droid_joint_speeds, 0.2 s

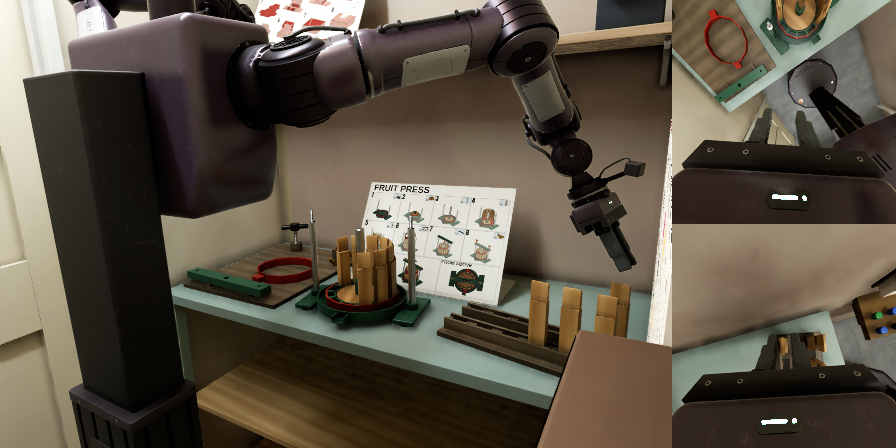R joints 111 54 -146 68 -70 -2 -155, 474 -612 205, -10 -49 -87, -98 20 0, 20. L joints 158 39 -115 127 -76 53 135, 328 135 481, 0 0 -100, -63 -78 0, 34. Torso joints 855. Base. Camera -469 -637 495, 80 55 -23, 55 -83 -5

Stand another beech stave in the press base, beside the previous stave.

[0.08, 0.08, -0.02, 0.10, -0.01, -0.06, 0.01, 0.82, 0.04, 0.03, 0.05, 0.07, 0.00, 0.03, 0.06, 0.69, 0.000, 0.004, 0.000, 0.00]
